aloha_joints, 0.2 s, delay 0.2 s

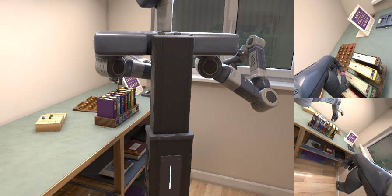R joints 99 63 -42 107 99 -105 -37, 324 -416 290, 14 0 -99, 78 62 11, 50, tips 15 14 124, 21 79 125, 4 79 125, -13 80 122, -27 82 109. L joints -53 78 78 84 -74 -61 -4, 607 160 191, 2 2 -100, -91 -42 -3, 3, tips 18 -34 106, 18 -58 108, 6 -45 63, -10 -42 56, -22 -42 51. Torso joints 632. Base. Camera -1059 224 590, 95 -14 -28, -14 -99 2
[-0.921, 1.369, 1.367, 1.467, -1.300, -1.073, -0.077, 0.03, 0.018, -0.034, 0.106, 0.018, -0.058, 0.108, 0.006, -0.045, 0.063, -0.010, -0.042, 0.056, -0.022, -0.042, 0.051, 1.727, 1.095, -0.737, 1.864, 1.729, -1.825, -0.642, 0.52, 0.015, 0.014, 0.124, 0.021, 0.079, 0.125, 0.004, 0.079, 0.125, -0.013, 0.080, 0.122, -0.027, 0.082, 0.109, 0.632, 0.000, 0.000, 0.000]

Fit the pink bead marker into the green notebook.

[-0.923, 1.357, 1.375, 1.467, -1.289, -1.063, -0.075, 0.00, 0.018, -0.040, 0.103, 0.019, -0.052, 0.105, 0.006, -0.045, 0.063, -0.010, -0.042, 0.056, -0.022, -0.042, 0.050, 1.726, 1.095, -0.737, 1.864, 1.729, -1.825, -0.642, 0.52, 0.015, 0.014, 0.124, 0.021, 0.080, 0.125, 0.004, 0.079, 0.125, -0.013, 0.080, 0.122, -0.027, 0.082, 0.109, 0.632, 0.000, 0.000, 0.000]
